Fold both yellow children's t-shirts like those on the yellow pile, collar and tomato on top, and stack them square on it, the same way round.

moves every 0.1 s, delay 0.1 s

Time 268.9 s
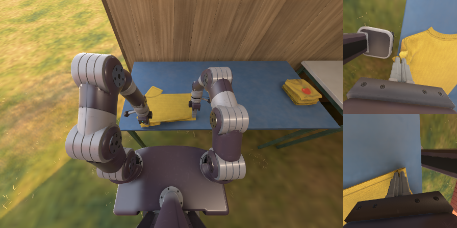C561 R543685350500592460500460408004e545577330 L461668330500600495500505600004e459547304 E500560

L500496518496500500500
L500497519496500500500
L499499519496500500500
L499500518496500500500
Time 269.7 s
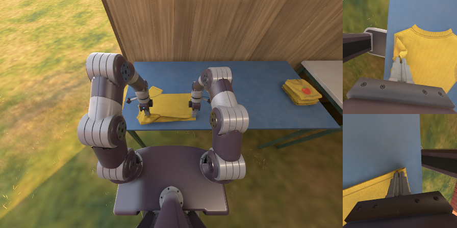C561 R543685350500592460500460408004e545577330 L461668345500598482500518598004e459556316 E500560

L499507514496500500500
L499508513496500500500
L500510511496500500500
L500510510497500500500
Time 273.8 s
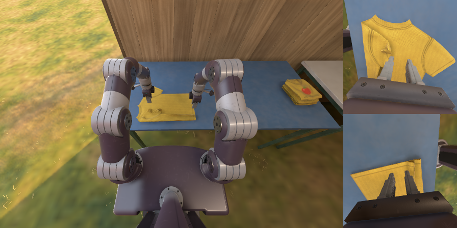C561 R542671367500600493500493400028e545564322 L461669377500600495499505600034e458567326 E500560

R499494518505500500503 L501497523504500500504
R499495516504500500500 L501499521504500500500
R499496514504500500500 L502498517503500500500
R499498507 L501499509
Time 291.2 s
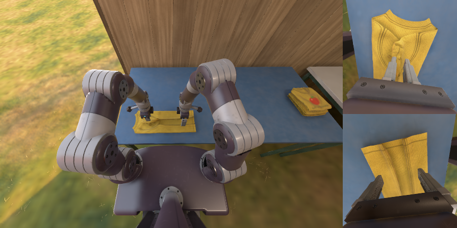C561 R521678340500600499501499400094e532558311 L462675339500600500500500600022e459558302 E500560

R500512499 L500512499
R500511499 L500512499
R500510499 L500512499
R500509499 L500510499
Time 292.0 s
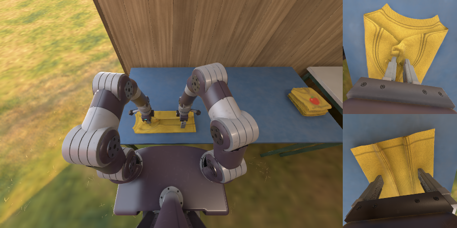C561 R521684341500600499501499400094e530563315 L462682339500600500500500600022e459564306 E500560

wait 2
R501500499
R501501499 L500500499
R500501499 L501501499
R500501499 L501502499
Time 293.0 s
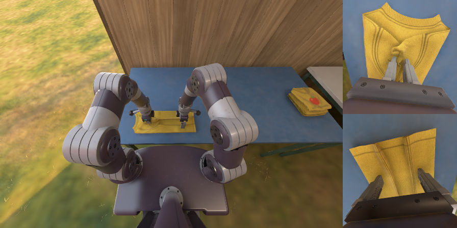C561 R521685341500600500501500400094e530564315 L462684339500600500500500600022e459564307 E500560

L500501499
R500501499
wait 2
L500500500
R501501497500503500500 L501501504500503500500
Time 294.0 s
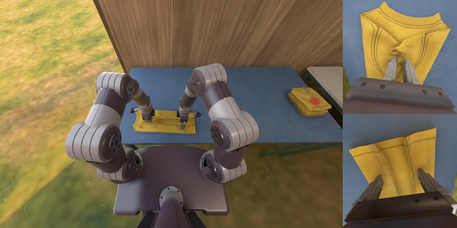C561 R521685339500600500489500401094e530563315 L462684343500600499510501599022e460566310 E500560

R501500491500510500500 L504501513501511500500
R501501490499511500500 L505500514501511500500
R500501490499511500500 L505500515501511500500
R499500490500512499500 L506501515500512500500
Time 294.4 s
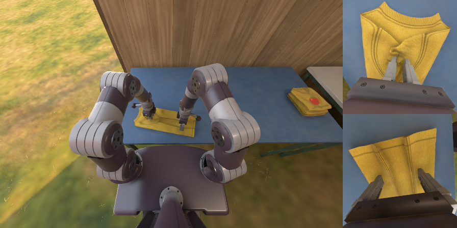C561 R521685335500600500472500404094e530562313 L464684350500600499528501596022e461568312 E500560

R499501490500513499500 L506501516501512500500
R499501490499513500500 L507501516501513500500
R498501491499513500500 L508500516501513500500
R497501491500513500500 L509501516501513499500
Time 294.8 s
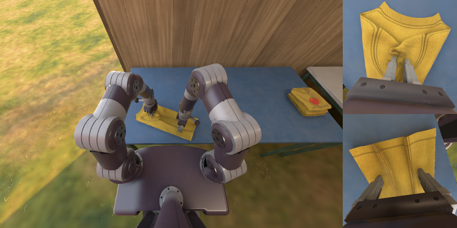C561 R521685332500600500456500410094e529562312 L467684356499600500544501590022e462571316 E500560

R496501491500513500500 L510501516501514499500
R496501490500514500500 L510500516501514500500
R495500491500514500500 L511501516500514500500
R494501492499514500500 L512501516500514500500
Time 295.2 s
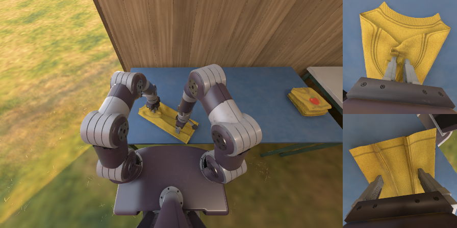C561 R519685328500600500439501420094e527561310 L471684363500600499561501579022e464574319 E500560

R494501492499515500500 L513501516501514500500
R494500492500515500500 L513501515501514499500
R493501493500514500500 L513500514501514499500
R492501494500514500500 L514501513501514500500
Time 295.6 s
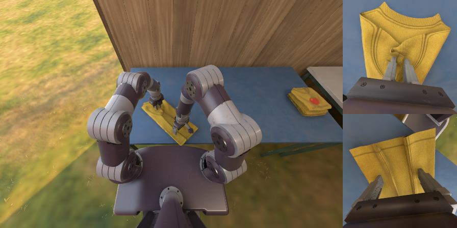C561 R516685326500600500424500435094e524561309 L476684370500600500576500565022e467577322 E500560

R491501494500514500500 L515501513501514500500
R492501495500514500500 L515501513501514499500
R491501496500514500500 L515501511501513499500
R491501496500514500500 L516501511501513500500
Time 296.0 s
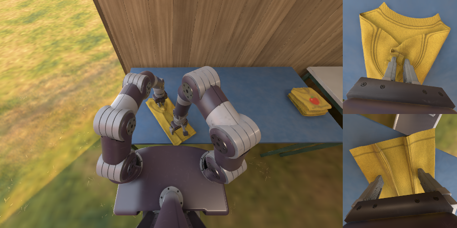C561 R512685324500600500411500454094e522561307 L483684376500600500589500546022e470581325 E500560

R491501497500513500500 L516501510500513500500
R491501498500513500500 L515501509500513499500
R490501499500513500500 L515501508501513499500
R490501499500512500500 L515501507501512500500
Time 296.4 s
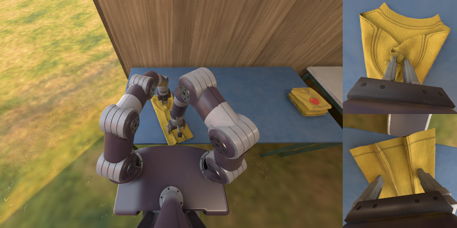C561 R508685324500600500404500471094e519562306 L489684380500600500596500528022e474584327 E500560

R491501499500512500500 L514501507501511500500
R492501500500511500500 L514501506500511499500
R492501501500511500500 L514501505500511499500
R492501501500510500500 L513501505501510500500
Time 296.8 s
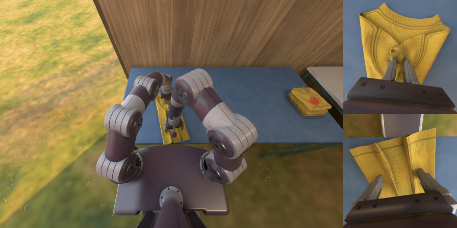C561 R505685324500600500401500485094e517562306 L494684382500600500599500514022e477588328 E500560

R492501501500510500500 L512501504501509500500
R493501501500509500500 L511501503500509499500
R493501501500508500500 L510501503500508499500
R496501501 L507502502
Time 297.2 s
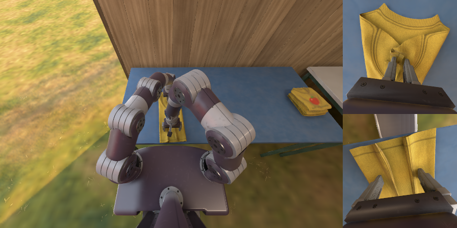C561 R501685325500600500400500498094e515563305 L498684384500600500600500502022e479590329 E500560

L503501500501502500500
hold
hold
hold
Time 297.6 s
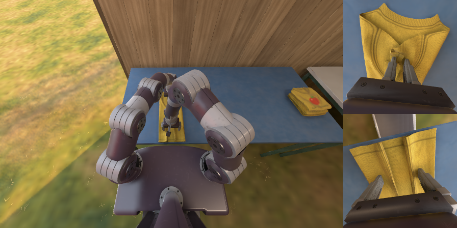C561 R501685325500600500400500499094e515563305 L499684384500600501600501500022e480590329 E500560

hold
R501491499500500500490 L500491500500499499500
R502482499500499500490 L499481499500498499503
R502478498500499500490 L498475498500498499500
R502479497500498500493 L498474498499498500500
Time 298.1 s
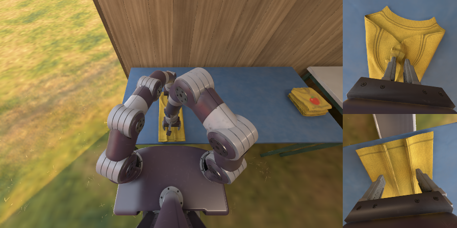C561 R502679324500600500400500498082e518558302 L499678384501600501600499502025e479585327 E500560

R503485498500496500500 L497480498499496500500
R504492498500493500497 L496487498500494500500
R505495498500491500500 L493491496499492500500
R506495497500490500496 L490492493499490500504
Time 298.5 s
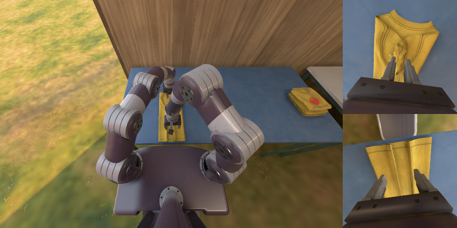C561 R503675324500600500401500489074e520554300 L496671383501600499599499511025e477581326 E500560

R507495496501489500500 L488493490499489499500
R508496496501489500496 L486494488499488499500
R508496496501489500500 L482494486499488500500
R509496496500488500496 L480494484499488500503
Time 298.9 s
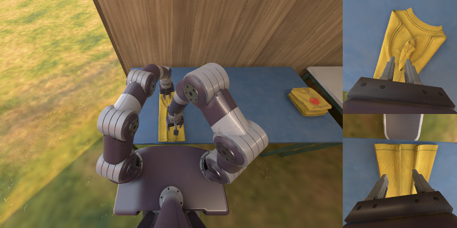C561 R507673322499600501404500472066e523552298 L490669378502600499596499528029e473574323 E500560

R510497495500487500500 L479495481499487500500
R510497495501487501496 L478495479498487500500
R511497495501487501500 L478496477498487500500
R511497495501487500495 L477496476499486500504
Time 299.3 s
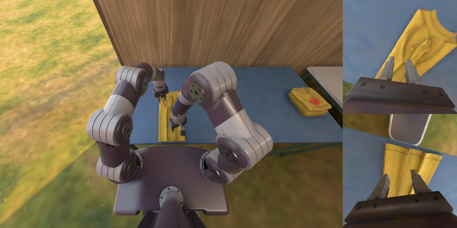C561 R511672321498600502411499454058e526550297 L481667370503600497589499546032e468567318 E500560

R511497495501487500500 L479497475499486500500
R510497495501487500496 L481497474498486500500
R509498494500487500500 L484498474498486500500
R509499494500486500495 L488499474499486500500
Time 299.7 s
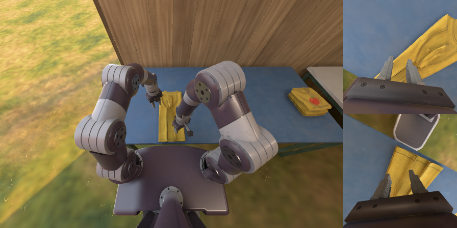C561 R516671319497600502422499437049e529549296 L473666359504600497577499564036e463561311 E500560

R508499495501486500500 L492499474499486500500
R506499495501486500496 L495499474498485500500
R504499496501487501500 L498499473498485499500
R502499496501487501500 L500500473499486499500
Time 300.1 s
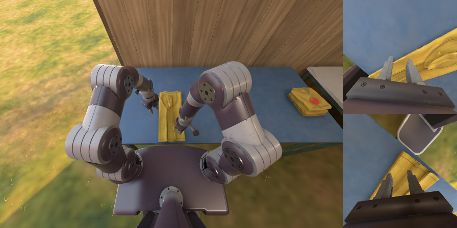C561 R518671317496600503437499422040e532548294 L470666348506600496560499580036e461557305 E500560

R501500496501487500500 L501501472499487499500
R500501495500487501500 L502501471499487499500
R500501495500487501500 L503501471499486499500
R500501495501487501500 L504501473499486499500
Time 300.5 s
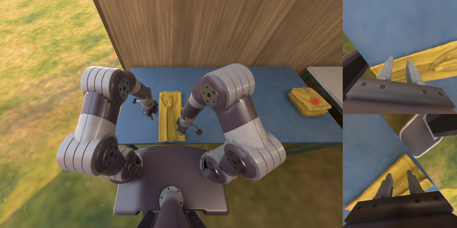C561 R518671316494600502454499411040e533549293 L471667336508600497542499591036e461553298 E500560

R500503495500487501500 L505502473499487499500
R499503496500488501500 L506502474499488499500
R499504496500489501500 L507502476499488499500
R499504496501489501500 L507503478499488499500
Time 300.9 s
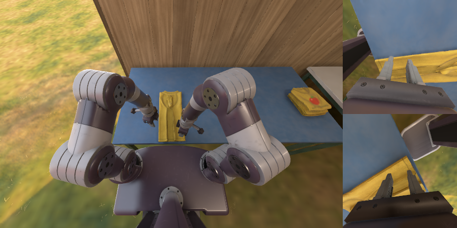C561 R518673314493600501472499404040e533551292 L474668325510600498524499597036e461551292 E500560

R500504495501489501500 L508503479499489499500
R500504495500490501500 L508503481499490499500
R499504496500490501500 L509505483500491500500
R499504496500491501500 L511507485500492500500
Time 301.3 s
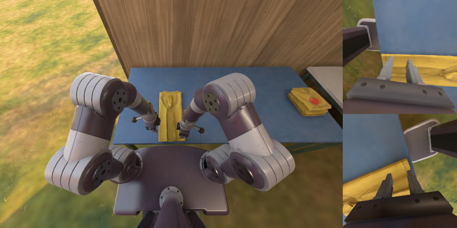C561 R518675312491600500487499401040e534553290 L477670317510599500509500600036e463550289 E500560

R500504496501492501500e500503500 L514510486499493499500
R500504497501492501500e499503502 L516513487499494499500
R499504497500493501500 L515514489500495500500e516506513
R499503497500494501500 L513513490500495500500e516505512
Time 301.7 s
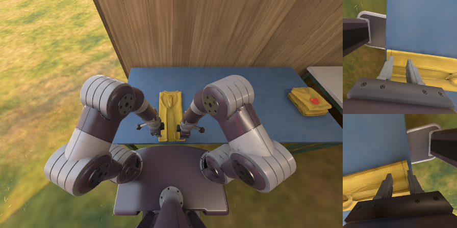C561 R517678311490599500500500400040e534555290 L485677311510599500498500600036e469553291 E500560

R500501498500496500500 L508508494
L503502497
hold
L500499500
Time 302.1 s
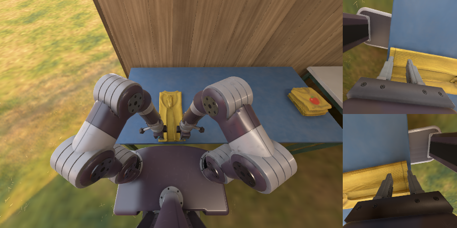C561 R517677310490599500503500400040e534555290 L486678310511599500496500600036e471554292 E500560

R500500500
hold
L501500500
hold
hold
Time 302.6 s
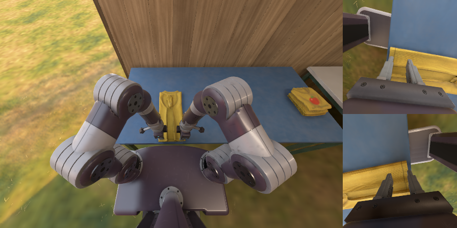C561 R517677311490599500503500400040e534555290 L486678310511599500496500600036e471554292 E500560

L500499500
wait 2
R500502500 L500502500
R500505501 L500505500
R500507501 L499507499
R500508502 L499508499
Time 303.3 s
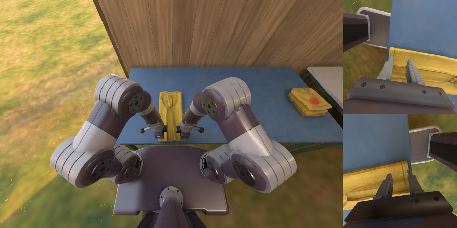C561 R517679311490599499503500400040e533557291 L486679310511599500496500600036e471556292 E500560

R500509502 L499508499
R500509502 L499508500
R500508501 L499507500
R500506500 L499506500
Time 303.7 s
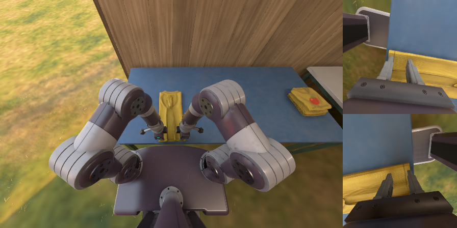C561 R517683312490599499503500400040e533560293 L486683310511599500497500600036e471560293 E500560

R500502500500500500497
hold
R500500500 L500500499500500501503
L500500499500500501503
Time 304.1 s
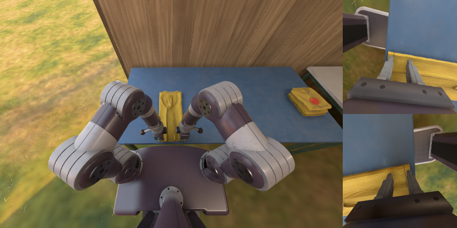C561 R517684312490599499503500400037e533561293 L486684310511599500496500600036e471561293 E500560

L500500499500500500503
L500499500500500500497
R500499499
L500500499
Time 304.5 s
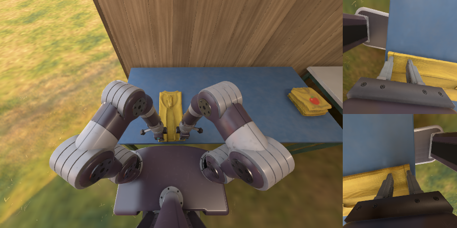C561 R517684312490599499503500400037e533561293 L486684310510599500496500600036e471560294 E500560

hold
hold
hold
L500499500500500500503
L499500499
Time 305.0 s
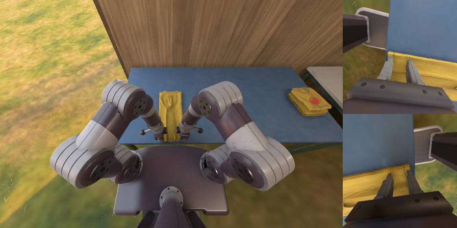C561 R517684312490599499503500400037e533561293 L486684310510599500497500600039e471560294 E500560

L499500499501500500497
hold
hold
hold
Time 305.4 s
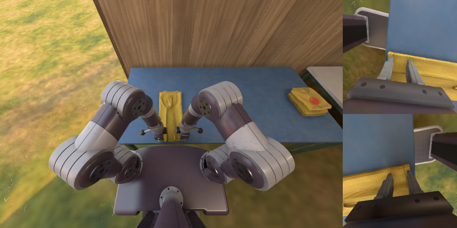C561 R517684312490599499503500400037e533561293 L485684310510599501497500600036e471561293 E500560

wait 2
L500499499500500500503
hold
L500500500
R500501500 L500501500500500500497
L500502499
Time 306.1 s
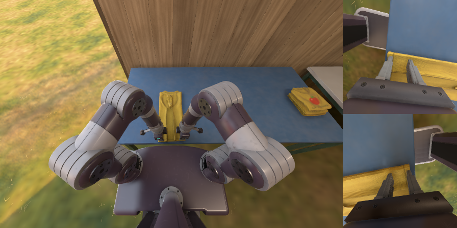C561 R517685312490599499503500400037e533561293 L485685310510599501497500600036e471561293 E500560

R500501499 L501502499
hold
L500501500
R500501500 L500502500
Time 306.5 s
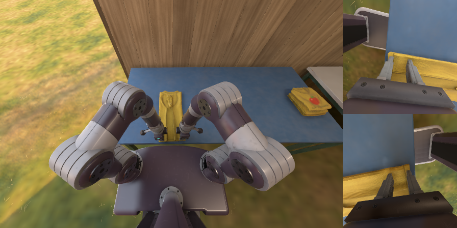C561 R517685312490599499503500400037e533562293 L485685310510599501497500600036e471561293 E500560

L500501499500500499503
hold
L500502500500500500500
R500502500500500500494 L500502500500500500492
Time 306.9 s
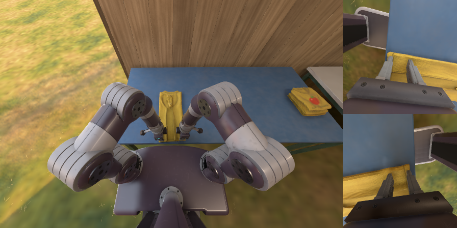C561 R517685312490599499503500400037e533562294 L485685310511599500497500600039e471561293 E500560

L500501500
hold
R500501500
R500501499500500501496 L500502500500500500497
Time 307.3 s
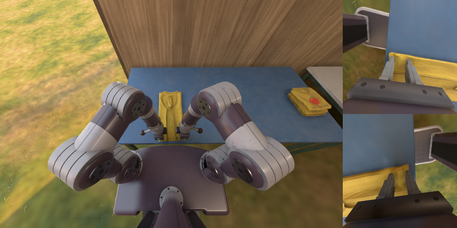C561 R517685312490599499503500400031e533562294 L485685310511599500497500600031e471561293 E500560

hold
R500501500500500500494 L500501500500500500493
hold
R500501500500500500496 L500502500500500500496
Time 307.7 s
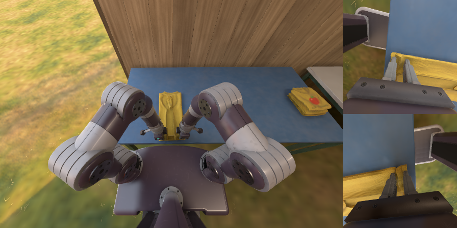C561 R517685312490599500503500400021e533562293 L485685310511599500496500600021e471561293 E500560

hold
R500502499500500500494 L500502500500500500494
L500501500
R500501499500500500496 L500501499500500500496
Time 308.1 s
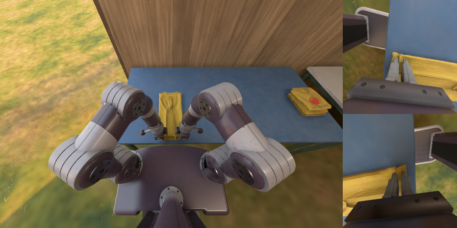C561 R517685312490599500503500400012e533562293 L485685310511599500496500600012e471561293 E500560

L500502499
R500502499500500500497 L500502500500500500497
hold
R500501500
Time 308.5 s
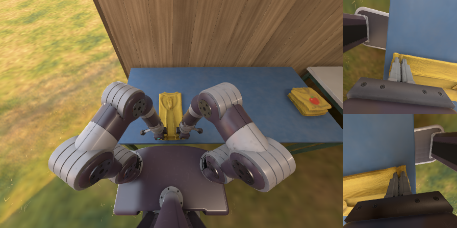C561 R517685312490599500503500400007e533562293 L485685310511599500496500600006e471561293 E500560

hold
hold
R500502499 L500501499
hold
L500502500
hold
R500501499
hold
hold
R500502500
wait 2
R500501499
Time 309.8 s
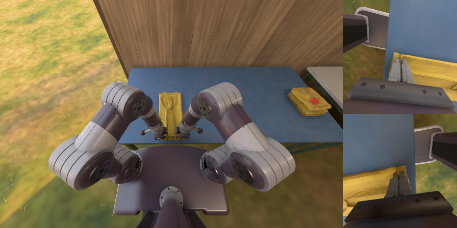C561 R517685312490599500503500400007e533562293 L486685310511599500496500600006e471561293 E500560

hold
R500502500
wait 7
R500501499
hold
hold
R500502500
hold
hold
hold
R500501499
hold
hold
R500502500
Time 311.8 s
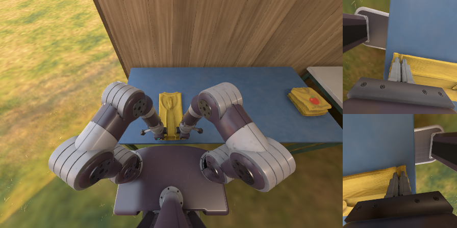C561 R517685312490599500503500400007e533562293 L486685310511599500496500600006e471561293 E500560

hold
hold
hold
R500501499
hold
R500502500
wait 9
R500501499
hold
hold
R500502500
hold
hold
hold
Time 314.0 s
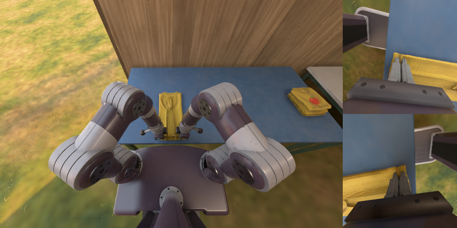C561 R517685312490599500503500400007e533562293 L486685310511599500496500600006e471561293 E500560

R500494500 L500494500
R500487500 L500487500
R500483501 L500483501
R500481502 L500482502
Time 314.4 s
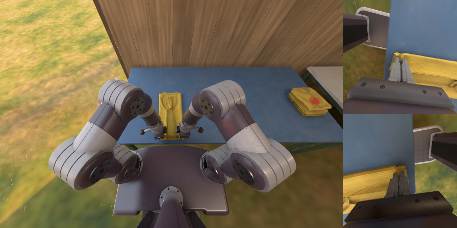C561 R517680312490599500503500400007e534558292 L485680310511599500496500600006e471557292 E500560

R499480504 L500481504
R499480505 L500480505
R500480507 L500479507
R500479509 L500478508
